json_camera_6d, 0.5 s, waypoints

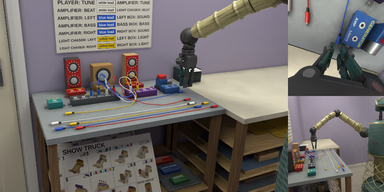R 211 -66 1526, -2 93 36, -49 -32 81, 18. Base. Camera 503, 3 -94 -34
{"arm": {"position": [0.211, -0.066, 1.526], "rotation": [-0.869, 0.162, -0.467, -0.494, -0.320, 0.808], "gripper": 0.018}, "base": [0.000, 0.000, 0.000]}

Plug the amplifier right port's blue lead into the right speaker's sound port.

{"arm": {"position": [0.211, -0.040, 1.531], "rotation": [-0.863, 0.163, -0.479, -0.505, -0.320, 0.801], "gripper": 0.018}, "base": [0.000, 0.000, 0.000]}
